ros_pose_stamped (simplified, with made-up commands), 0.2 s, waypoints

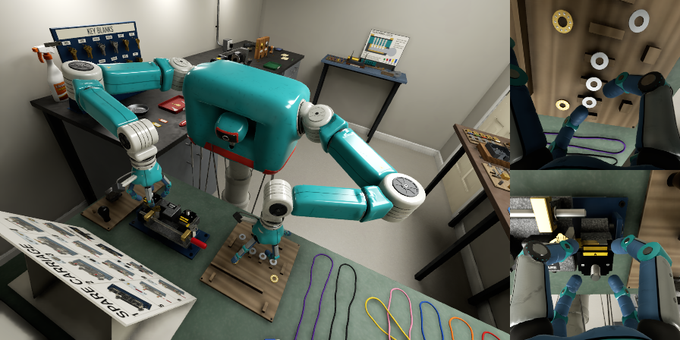R 421 -86 115, 0 -1 -100, -70 -71 1, 52, tips 0 -33 123, 33 0 123, 0 33 123, -32 0 123. L 370 275 59, 0 0 -100, -53 -85 0, 27, tips 0 20 111, 97 0 108, 0 -20 111, -95 0 110. Base. Camera 750 343 661, -73 -26 -64, -43 89 14
right_pose: {position: {x: 0.4209, y: -0.0857, z: 0.1151}, orientation: {x: 0.925, y: -0.380, z: -0.001, w: 0.004}}
right_gripper: {position: 0.0518}
right_thumb: {thumb_x: 0.0000, thumb_y: -0.0327, thumb_z: 0.1233}
right_index: {index_x: 0.0326, index_y: 0.0000, index_z: 0.1232}
right_middle: {middle_x: 0.0000, middle_y: 0.0325, middle_z: 0.1232}
right_ring: {ring_x: -0.0324, ring_y: 0.0000, ring_z: 0.1232}
left_pose: {position: {x: 0.3704, y: 0.2754, z: 0.0592}, orientation: {x: 0.961, y: -0.277, z: 0.003, w: 0.002}}
left_gripper: {position: 0.0272}
left_thumb: {thumb_x: 0.0000, thumb_y: 0.0203, thumb_z: 0.1112}
left_index: {index_x: 0.0967, index_y: 0.0000, index_z: 0.1081}
left_middle: {middle_x: 0.0000, middle_y: -0.0203, middle_z: 0.1111}
left_ring: {ring_x: -0.0950, ring_y: 0.0000, ring_z: 0.1097}
base: {forward: 0.0000, left: 0.0000, turn_left: 0.000}

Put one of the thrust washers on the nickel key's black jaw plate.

right_pose: {position: {x: 0.4209, y: -0.0857, z: 0.1251}, orientation: {x: 0.925, y: -0.380, z: -0.001, w: 0.004}}
right_gripper: {position: 0.0520}
right_thumb: {thumb_x: 0.0000, thumb_y: -0.0328, thumb_z: 0.1232}
right_index: {index_x: 0.0327, index_y: 0.0000, index_z: 0.1231}
right_middle: {middle_x: 0.0000, middle_y: 0.0316, middle_z: 0.1233}
right_ring: {ring_x: -0.0325, ring_y: 0.0000, ring_z: 0.1231}
left_pose: {position: {x: 0.3694, y: 0.2682, z: 0.0592}, orientation: {x: 0.961, y: -0.277, z: 0.003, w: 0.002}}
left_thumb: {thumb_x: 0.0000, thumb_y: 0.0199, thumb_z: 0.1114}
left_index: {index_x: 0.0968, index_y: 0.0000, index_z: 0.1085}
left_middle: {middle_x: 0.0000, middle_y: -0.0203, middle_z: 0.1102}
left_ring: {ring_x: -0.0973, ring_y: 0.0000, ring_z: 0.1074}
